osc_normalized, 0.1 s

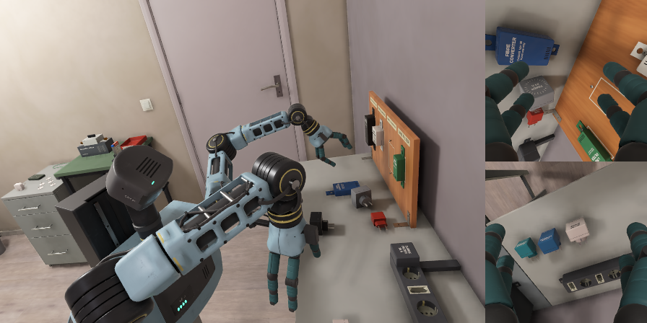R 410 33 226, 0 0 -100, 0 100 0, 112, tips 19 -66 131, 19 66 131, -19 66 131, -19 -66 131. L 318 665 155, 54 23 -81, 57 61 55, 70, tips 19 43 131, 19 -43 131, -19 -43 131, -19 42 131. Base. Camera 625 -337 688, -54 72 -43, 84 50 -21

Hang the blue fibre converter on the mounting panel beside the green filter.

[0.000, 0.000, 0.000, 0.000, 0.000, 0.000, -1.00, 0.000, 0.000, 0.000, 0.000, 0.000, 0.000, 0.000, 0.000, 0.000, 0.000, 0.000, 0.000, -0.009, -0.020, -0.026, -0.109, 0.043, 0.138, -0.25, 0.000, 0.000, 0.000, 0.000, 0.000, 0.000, 0.000, 0.000, 0.000, 0.000, 0.000, 0.000, 0.000, 0.000, 0.000]
